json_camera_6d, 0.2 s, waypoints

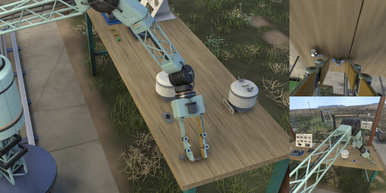R 223 242 1553, 19 98 -8, 96 -17 22, 46. Base. Camera 1201, 1 -77 -63
{"arm": {"position": [0.223, 0.242, 1.553], "rotation": [-0.200, 0.115, 0.973, 0.961, -0.171, 0.218], "gripper": 0.046}, "base": [0.000, 0.000, 0.000]}

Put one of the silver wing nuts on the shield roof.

{"arm": {"position": [0.223, 0.242, 1.553], "rotation": [-0.202, 0.114, 0.973, 0.960, -0.171, 0.220], "gripper": 0.006}, "base": [0.000, 0.000, 0.000]}
